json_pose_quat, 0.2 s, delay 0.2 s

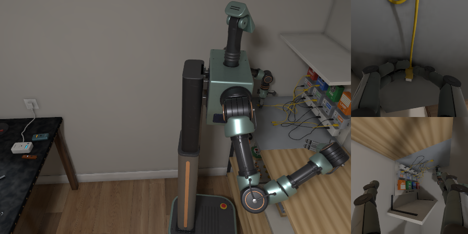R 476 -176 286, 30 76 -58, -93 36 0, 126, tips 0 -75 146, 12 74 147, -12 74 147. L 357 550 0, 0 0 -100, -17 -98 0, 7, tips 0 14 129, 12 -7 131, -12 -14 130. Base. Camera -70 -1085 1096, -9 79 -60, 99 11 0
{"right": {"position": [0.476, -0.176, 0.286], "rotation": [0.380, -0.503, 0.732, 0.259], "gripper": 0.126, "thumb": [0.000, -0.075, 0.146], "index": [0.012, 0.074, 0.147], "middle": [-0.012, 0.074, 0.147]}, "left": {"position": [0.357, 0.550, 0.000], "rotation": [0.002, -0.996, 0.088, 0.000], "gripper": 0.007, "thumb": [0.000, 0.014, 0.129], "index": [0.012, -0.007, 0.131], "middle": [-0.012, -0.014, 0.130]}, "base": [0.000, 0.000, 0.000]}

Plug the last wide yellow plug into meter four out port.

{"right": {"rotation": [0.380, -0.502, 0.732, 0.260]}, "left": {"position": [0.358, 0.549, 0.012], "rotation": [0.005, -0.995, 0.096, 0.006], "gripper": 0.000, "thumb": [0.000, 0.001, 0.121], "index": [0.012, 0.005, 0.124], "middle": [-0.012, -0.002, 0.124]}}
